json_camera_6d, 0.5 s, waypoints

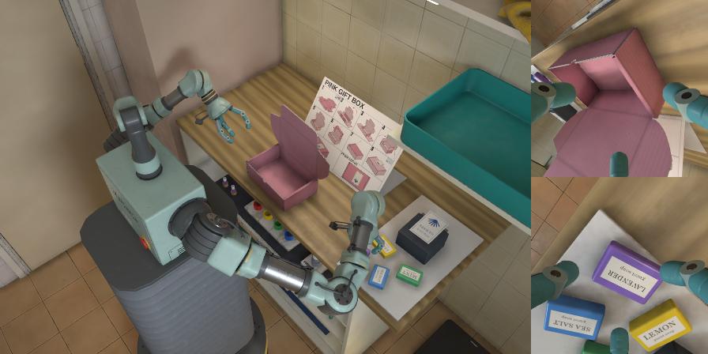R 301 232 1520, 5 65 76, 63 -61 48, 77, tips 0 -47 147, 40 23 146, -40 23 146. L -108 -164 1767, 58 76 29, -40 -4 92, 82, tips 0 49 146, 42 -24 146, -42 -25 147. Base. Camera 2191, -5 -65 -76
{"right": {"position": [0.301, 0.232, 1.520], "rotation": [-0.777, -0.452, 0.437, 0.627, -0.609, 0.485], "gripper": 0.077, "thumb": [0.000, -0.047, 0.147], "index": [0.040, 0.023, 0.146], "middle": [-0.040, 0.023, 0.146]}, "left": {"position": [-0.108, -0.164, 1.767], "rotation": [-0.713, 0.643, -0.280, -0.398, -0.043, 0.916], "gripper": 0.082, "thumb": [0.000, 0.049, 0.146], "index": [0.042, -0.024, 0.146], "middle": [-0.042, -0.025, 0.147]}, "base": [0.000, 0.000, 0.000]}

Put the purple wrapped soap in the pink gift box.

{"right": {"position": [0.302, 0.264, 1.558], "rotation": [-0.777, -0.453, 0.437, 0.628, -0.610, 0.484], "gripper": 0.077, "thumb": [0.000, -0.047, 0.147], "index": [0.040, 0.024, 0.146], "middle": [-0.041, 0.023, 0.146]}, "left": {"position": [-0.108, -0.164, 1.767], "rotation": [-0.713, 0.643, -0.280, -0.398, -0.043, 0.916], "gripper": 0.081, "thumb": [0.000, 0.049, 0.146], "index": [0.042, -0.024, 0.146], "middle": [-0.042, -0.025, 0.147]}, "base": [0.000, 0.000, 0.000]}
